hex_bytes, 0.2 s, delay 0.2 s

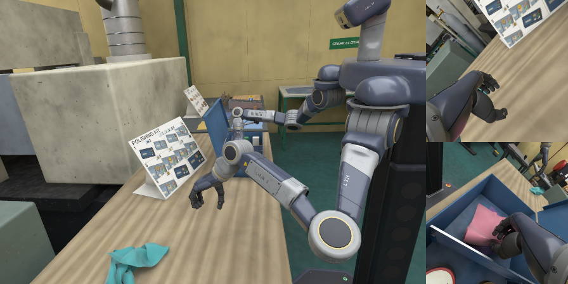R 114 555 1228, 0 100 0, -17 0 -99, 17, tips 15 31 124, 21 64 127, 4 62 125, -13 63 122, -29 65 110. L -46 476 686, 0 100 0, 90 0 -43, 52, tips 15 -13 124, 21 -80 125, 4 -81 125, -12 -81 122, -27 -83 110. Base. Camera 603, -3 35 94, 100 8 0

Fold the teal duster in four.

800800800800800800BA880080080080080080080080080080080080080A8137F7800800800800800800754800800800800800800800800800800800800800800800800800800
